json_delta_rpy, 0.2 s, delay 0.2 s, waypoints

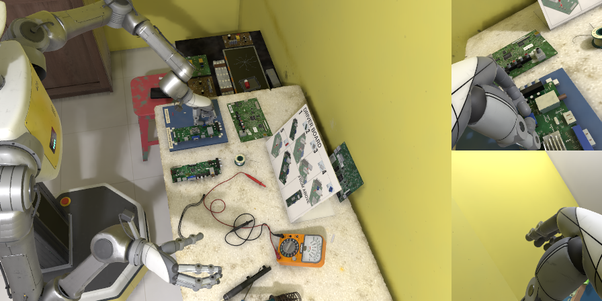R 482 -441 393, 98 9 -18, 15 -92 36, 104, tips 9 -10 133, 25 112 135, 7 113 135, -11 113 131. L 595 193 37, -1 -19 -98, -100 -3 2, 0, tips 18 -40 121, 19 -60 122, 7 -47 71, -11 -45 64. Base. Camera 437 -728 1279, 14 53 -84, 97 -22 3

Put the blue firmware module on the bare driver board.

{"right": {"position": {"x": 0.0, "y": -0.2, "z": 0.0}}, "left": {"position": {"x": 0.0, "y": 0.0, "z": -4.0}, "rotation": {"roll": -0.1, "pitch": -0.3, "yaw": 0.0}, "grip": 0.01, "thumb": {"thumb_x": -0.3, "thumb_y": -1.2, "thumb_z": -0.3}, "index": {"index_x": 0.0, "index_y": 1.2, "index_z": -0.4}, "middle": {"middle_x": 0.0, "middle_y": -0.1, "middle_z": 0.0}, "ring": {"ring_x": 0.0, "ring_y": 0.0, "ring_z": -0.1}}, "base": {"forward": -0.1, "left": -0.5, "turn_left": 0.0}}
